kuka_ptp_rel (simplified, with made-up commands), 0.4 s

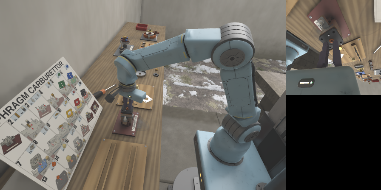R joints -27 27 -36 99 -2 71 75, 551 3 111, 0 -1 -100, 94 -34 1, 12. Torso joints 432. Camera 451 539 579, 5 -80 -60, -99 -13 8

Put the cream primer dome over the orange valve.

PTP_REL {A1 5.45, A2 -0.83, A3 1.51, A4 -1.54, A5 -2.03, A6 1.99, A7 -10.44}
GRIP(30.0)
